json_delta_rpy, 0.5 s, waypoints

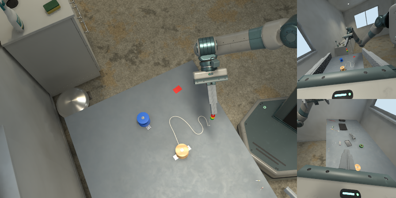R 499 -312 1163, 57 61 -55, 73 -68 0, 0. L 543 67 1238, -18 -98 -7, -97 19 -16, 128. Camera 929 -123 2305, -24 -34 -91, -65 75 -11

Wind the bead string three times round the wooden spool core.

{"right": {"position": {"x": 1.6, "y": 8.4, "z": 140.8}, "rotation": {"roll": 2.0, "pitch": -1.3, "yaw": 1.9}}, "left": {"position": {"x": -0.2, "y": 0.2, "z": -0.1}, "rotation": {"roll": 0.0, "pitch": -0.1, "yaw": 0.0}}}
